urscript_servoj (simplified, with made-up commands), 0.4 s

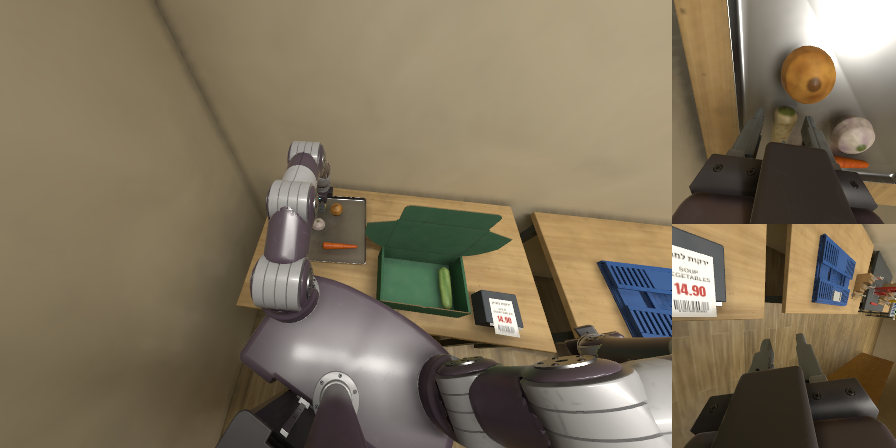R joints 48 11 40 117 -1 -29 -89, 341 -499 256, 45 -49 -75, 50 -56 66, 34. L joints 24 70 18 60 0 32 -92, 501 389 39, 0 0 -100, -93 -38 0, 55. Torso joints 846. Base. Camera 2 34 886, 44 26 -86, 50 -87 0
right: servoj([0.8422, 0.1884, 0.6902, 2.0334, -0.0158, -0.4976, -1.5569])
right: rq_move(162)
left: servoj([0.4269, 1.2276, 0.3068, 1.0445, -0.0055, 0.5643, -1.6056])
left: rq_move(107)
set_torso([0.846])
set_base([0.000, 0.000, 0.0000])

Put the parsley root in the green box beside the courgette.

left: servoj([0.4257, 1.2876, 0.3016, 1.0011, -0.0058, 0.5475, -1.6060])
